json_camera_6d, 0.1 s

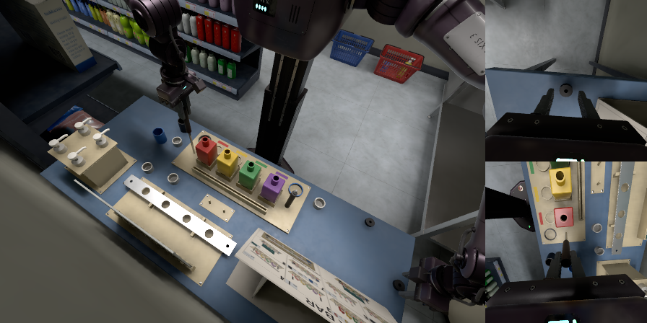R -181 -153 678, -5 53 84, -52 71 -48, 16. L 466 352 619, -4 53 85, -53 70 -47, 47. Base. Camera 719, 4 -54 -84
{"right": {"position": [-0.181, -0.153, 0.678], "rotation": [0.850, 0.465, -0.247, -0.524, 0.705, -0.477], "gripper": 0.016}, "left": {"position": [0.466, 0.352, 0.619], "rotation": [0.846, 0.470, -0.250, -0.531, 0.705, -0.470], "gripper": 0.047}, "base": [0.000, 0.000, 0.000]}

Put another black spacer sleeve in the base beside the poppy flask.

{"right": {"position": [-0.182, -0.149, 0.684], "rotation": [0.850, 0.465, -0.247, -0.524, 0.705, -0.477], "gripper": 0.000}, "left": {"position": [0.467, 0.352, 0.619], "rotation": [0.846, 0.470, -0.250, -0.531, 0.705, -0.470], "gripper": 0.047}, "base": [0.000, 0.000, 0.000]}
